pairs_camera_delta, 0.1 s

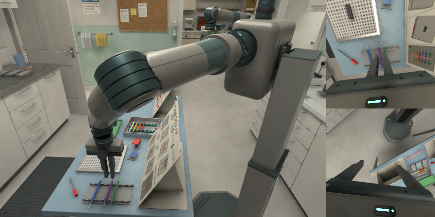R 293 -351 1283, -1 89 46, -67 33 -66, 128. L -217 269 778, -1 89 47, 100 3 -4, 15. Base. Camera 682, 1 -89 -46

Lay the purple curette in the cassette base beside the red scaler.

R: position x=+0 y=+0 z=+0 rotation rx=-0.1 ry=+0.0 rz=+0.0 | L: position x=-6 y=+30 z=-17 rotation rx=-0.1 ry=-0.3 rz=+0.0 | base forward=+0 left=+0 turn_left=+0.0
